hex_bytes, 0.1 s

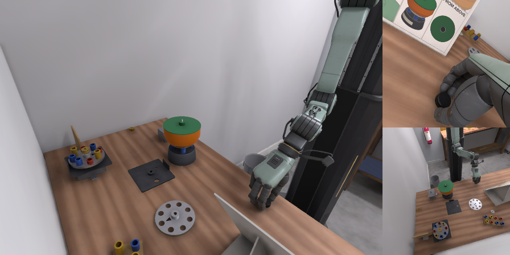R 263 521 470, 0 100 0, -87 0 -50, 35, tips 20 29 149, 31 83 150, 8 83 150, -13 48 80. Base. Camera 1401, 2 48 88, 100 -3 0

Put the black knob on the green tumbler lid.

800800800800800800C4F8008118008007F18008007EE800800800800800800800
